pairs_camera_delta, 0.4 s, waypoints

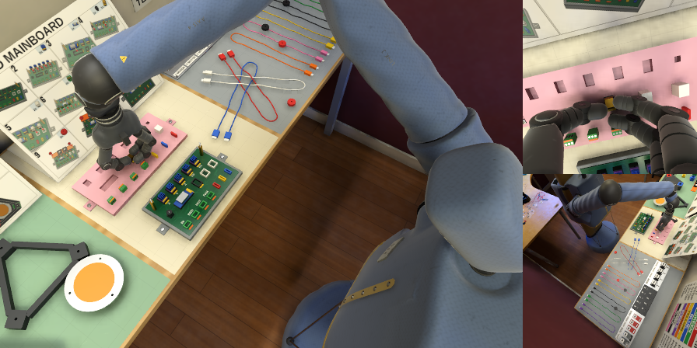R -335 -38 1017, -1 50 87, 75 -57 33, 3, tips 0 -15 159, 15 14 161, -15 8 159. Base. Camera 1618, 3 -52 -85

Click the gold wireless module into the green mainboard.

position x=+0 y=+2 z=+2 rotation rx=-0.1 ry=+0.0 rz=+0.0 grip=-3 thumb thumb_x=+0 thumb_y=+6 thumb_z=-4 index index_x=+0 index_y=-7 index_z=-3 middle middle_x=+0 middle_y=-2 middle_z=-2 | base forward=+0 left=+0 turn_left=+0.0
